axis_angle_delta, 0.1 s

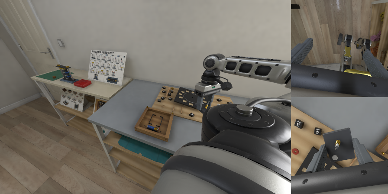R 126 -544 116, -15 6 -99, 45 89 -1, 55. L 360 279 317, 0 0 -100, 0 -100 0, 110. Base. Head -49 34. Camera 98 -66 428, 54 -62 -57, -75 -66 0

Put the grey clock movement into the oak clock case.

right position: 4.9 4.4 -1.0; rotation: 0.03 -0.02 -1.00 12.5; gripper: 4.5
left position: 0.0 0.0 0.0
base: 0.0 0.0 0.0
